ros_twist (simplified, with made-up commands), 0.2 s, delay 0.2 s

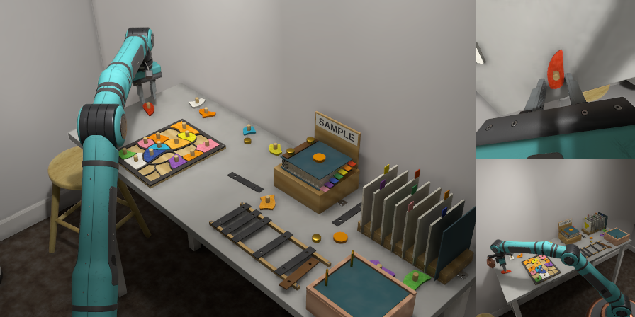R 760 641 51, 0 0 -100, -98 18 0, 36. Base. Camera -379 -1063 1212, 55 60 -58, 72 -70 -4

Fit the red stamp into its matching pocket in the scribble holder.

twist: {linear: {x: 0.001, y: 0.000, z: -0.057}, angular: {x: 0.00, y: 0.00, z: 0.00}}
gripper: {position: 0.030}
cmd_vel: {linear: {x: 0.000, y: 0.000}, angular: {z: 0.00}}
